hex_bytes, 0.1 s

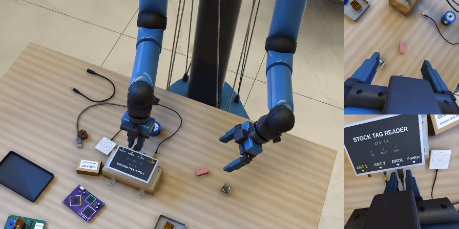R -40 1421 865, -6 99 -16, -93 0 37, 20. L 243 1370 809, -57 82 -4, -6 1 100, 94. Base. Camera 1495, 4 82 57, 100 -5 0

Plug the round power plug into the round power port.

7C98277407F4800846CA2800800800800800800000800800800
